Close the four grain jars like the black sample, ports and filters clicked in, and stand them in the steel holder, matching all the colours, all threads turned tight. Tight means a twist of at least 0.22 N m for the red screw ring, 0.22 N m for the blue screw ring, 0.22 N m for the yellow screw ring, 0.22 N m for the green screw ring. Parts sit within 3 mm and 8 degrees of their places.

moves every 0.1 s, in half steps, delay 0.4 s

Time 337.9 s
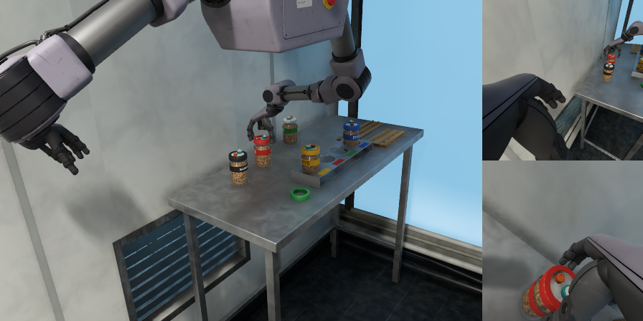C523 R510640635501600500412501547079t515500624i525593625m505594625r489540566l473538560e577568564 L399588479549587510517502401087t515504624i525403626m505402626r485402621l462405607e426529387

R499496501496380501500t500502500i500498500m500499500
R497496500497390500500t500506500i499495500m500496500
R497496500499402499500t500507500i499493500m500495500
R499498499499434499500t500507500i499494500m500495500
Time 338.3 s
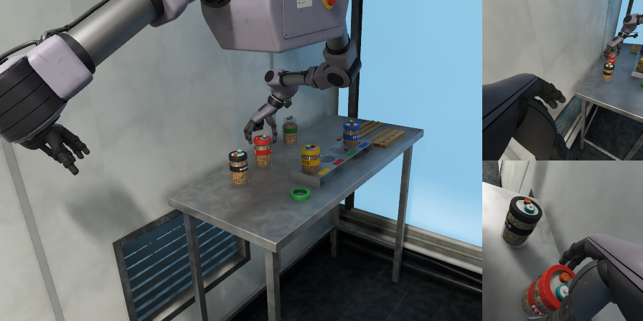C523 R510640635501600501405502469079t515500624i525593625m505594625r489540566l473538560e564563580 L399589479549587510517502401087t515504624i525403626m505402626r485402621l462405607e426529387

R499498499497470497500t500506500i499494500m500495500
R501498499497492497500t500506500i499494500m500495500
Rt500500501i499494500m500495500
R500500497500500500500i500499500m500495500
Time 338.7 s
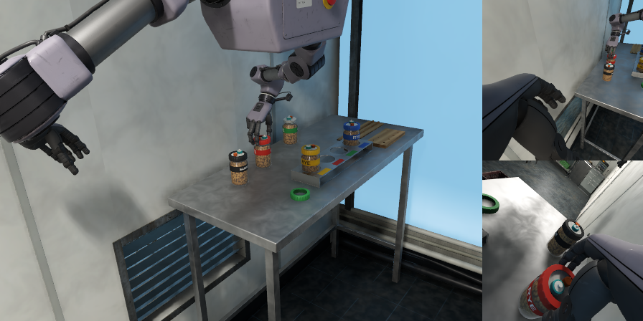C523 R510640636499600501450501413068t515505624i524588625m505590625r489540566l473538560e540557590 L399588479549587510517502401087t515504624i525403626m505402626r485402621l462405607e426529387

Rt501502500m500500501
Rt501520498i499493500m500495499r500500498l500500499
Rt503535494i499484499m500487498r500500497l500500497
Rt503543490i498479497m500481495
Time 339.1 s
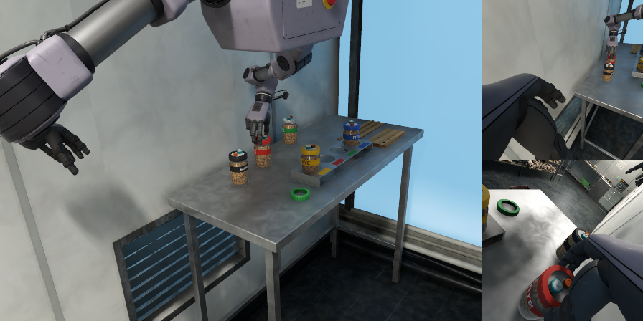C523 R510639636500600500457500410062t514507624i524583625m505584625r489540566l473538560e538556591 L399588479549587510517502401087t515504624i525403626m505402626r485402621l462405607e426529387

Rt504541490i498478497r500500497
Rt504541489i498477496m500479495r500500497l500500498
Rl500500498
R500504500t505541489r500500497l500500498
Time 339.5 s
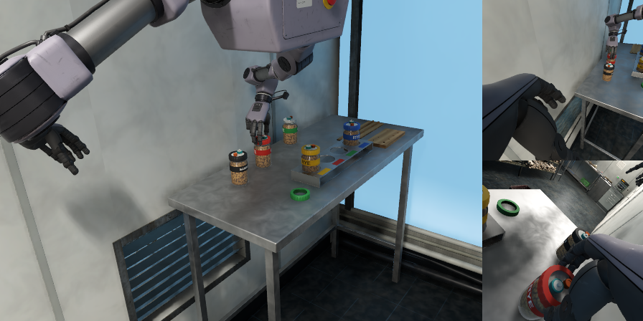C523 R510639635500600500456500410058t514510624i524583625m505584625r489540564l473538558e538556591 L399588479549587510517502401087t515504624i525403626m505402626r485402621l462405607e426529387

R502510496l500500498
R503514494
R503518492r500501497l500501498
R505520490500520500500
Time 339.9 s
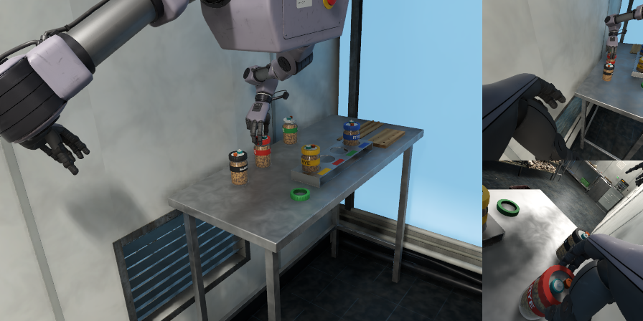C523 R510639635500600500456500410057t514511624i524583625m505584625r489540561l473538555e538556591 L399588479549587510517502401087t515504624i525403626m505402626r485402621l462405607e426529387

R505520490500554500500
R507520490500584497500t504542489i498478497r500501499l500501498
R507520490499606499500
R507520490500616500500
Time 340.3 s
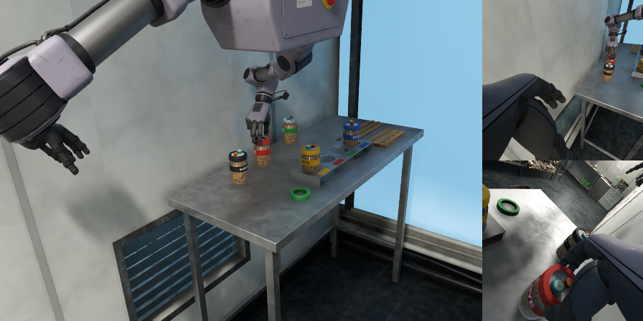C523 R510640636500600500455500411057t514511624i524583625m505584625r488541558l473538553e540557590 L399588479549587510517502401087t515504624i525403626m505402626r485402621l462405607e426529387

R506520492500620500500
R506520492500614500500
R506520492500610500500
R506520492500604500500
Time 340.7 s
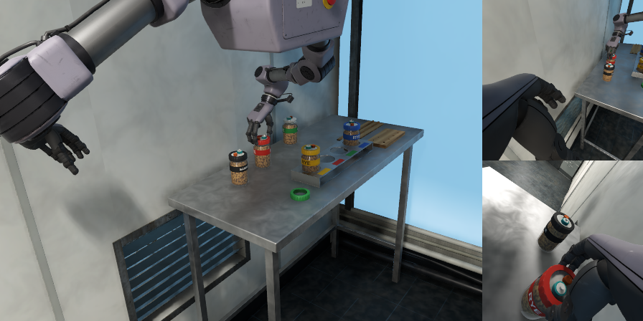C523 R510640635501600500411501454057t513511624i524583625m505584625r488542556l472540551e565564579 L399589479549587510517502401087t515504624i525403626m505402626r485402621l462405607e426529387

R506520492500602500500
R506520492499604499500
R506520492499606499500
R506520492499608499500
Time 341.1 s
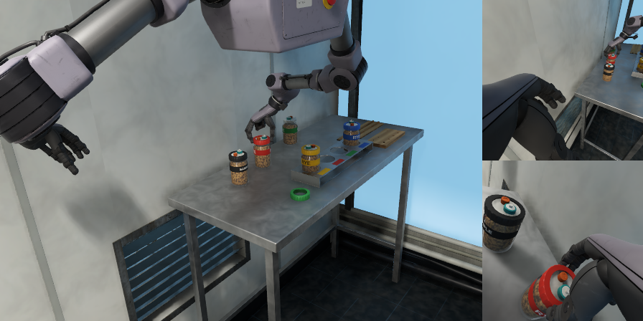C523 R510640635500600500405500532057t512511624i524583625m505584625r488542556l472540551e577568564 L399589479549587510517502401087t515504624i525403626m505402626r485402621l462405607e426529387

R507520490499612499500
R507520490500614497500
R505520490499618496500
R503520492497620497500
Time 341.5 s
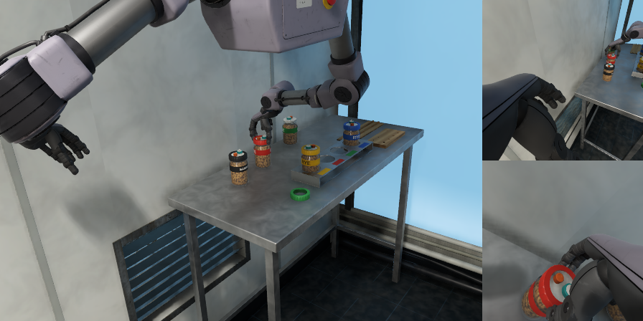C523 R509640635499600500452500588057t512511624i524583625m505584625r488542556l472540551e569575550 L399588479549587510517502401087t515504624i525403626m505402626r485402621l462405607e426529387

R503520492499610499500
R505518490499592499500
R502510493497558497500
R499500496496526498500t505536492i499481497m500482496r500501500l500501500
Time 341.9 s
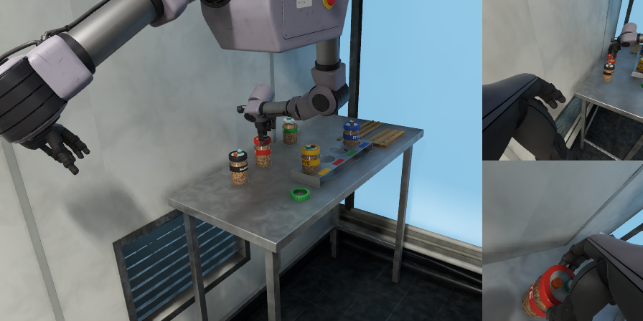C523 R510640636499600500533500595057t512511624i524583625m505584625r488542556l472540551e549578548 L399589479549587510517502401087t515504624i525403626m505402626r485402621l462405607e426529387

R497498497t502515499i499492500m500492499
Rt499500500i500501500m500499500r500499500l500499500
Rt500499500m500501500r500499500l500499500
Ri500501500
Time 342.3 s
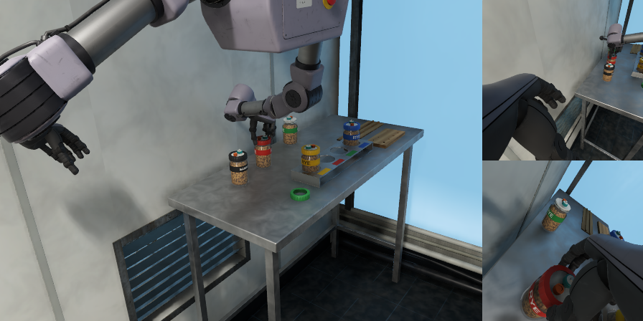C523 R510640636500600501577500564057t512511624i524583625m505584625r488542556l472540551e538576554 L399589479549587510517502401087t515504624i525403626m505402626r485402621l462405607e426529387

Rt500501500i500501500m500501500
Rt500499500i500502500m500502500
R501500501t501495500i501506500m500506500r500500502l500500502
Rt502492500i501507500m500508500r500499505l500499504
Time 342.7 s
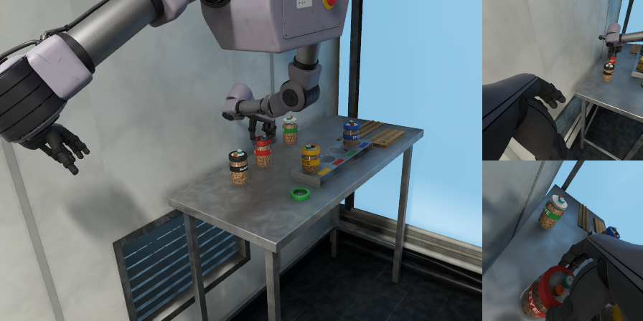C523 R509640636500600500578500563062t512508624i524585625m505586625r488542556l472539551e538576554 L399588479549587510517502401087t515504624i525403626m505402626r485402621l462405607e426529387

Rt503496500i500504500m500505500r500498506l501498505
R500500500500498500500r500498506l500498505
R500500500500472500500t501498500i500503500m500503500r500499505l500499504
R500500500500440500500i500502500m500502500l500500503
R503502497500412500500m500501500
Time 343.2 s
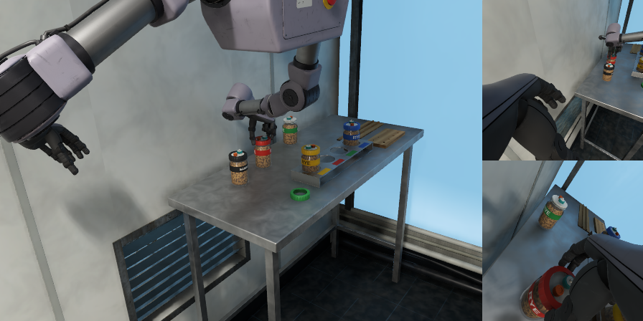C523 R510640636500600500578501563074t513502624i525591625m505592625r488541559l473539554e538576555 L399588479549587510517502401087t515504624i525403626m505402626r485402621l462405607e426529387

R500502497501394501500m500498500r500500501
R500500497501386501500l500500501
R501498499501382501500m500499500
R501498499501384501500
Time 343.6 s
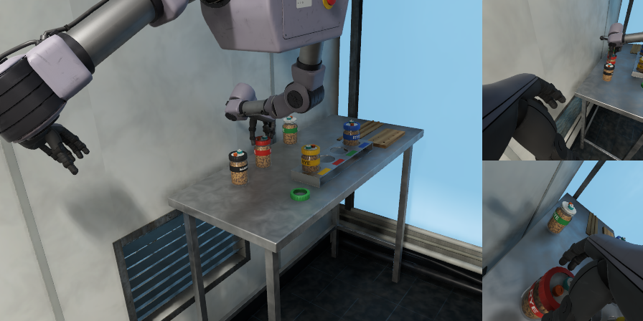C523 R509640636500600499556501583079t515500624i525593625m505595625r489540565l473537559e547578550 L399588479549587510517502401087t515504624i525403626m505402626r485402621l462405607e426529387

R501498499500390503500
R501498499499392501500
R501498501500394503500
R500498500500396503500
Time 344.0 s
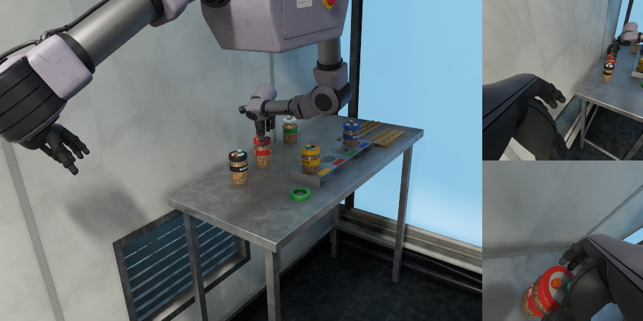C523 R510640635501600499478501598078t514500624i525593625m505593625r489540566l473537560e566576549 L399588479549587510517502401087t515504624i525403626m505402626r485402621l462405607e426529387

R500498500499396501500
R499496501499396501500
R500496503499390501500
R501498501499386501500
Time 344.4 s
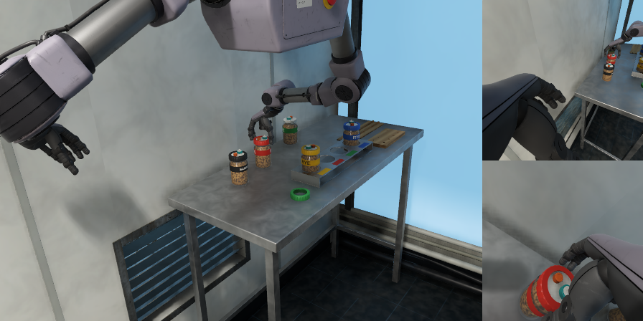C523 R510640635501600500416501555078t514500624i525593625m505593625r489540566l473537560e577569562 L399588479549587510517502401087t515504624i525403626m505402626r485402621l462405607e426529387

R499498501499382501500
R497498500497382500500t501503500i500498500m500498500
R497496500497396500500t501506500i500495500m500495500
R497496497497412500500
